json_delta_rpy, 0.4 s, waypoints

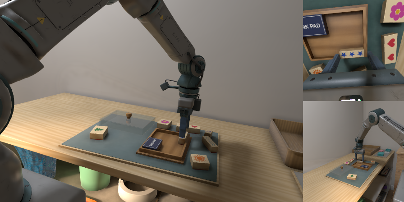R 607 -208 61, 0 -1 -100, 100 6 0, 76. Base. Camera -89 -327 341, 91 33 -26, 36 -93 7

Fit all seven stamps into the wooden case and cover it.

{"arm": {"position": {"x": 110.4, "y": 5.0, "z": 7.5}, "rotation": {"roll": -0.1, "pitch": -0.1, "yaw": 7.9}, "grip": 0.44}}
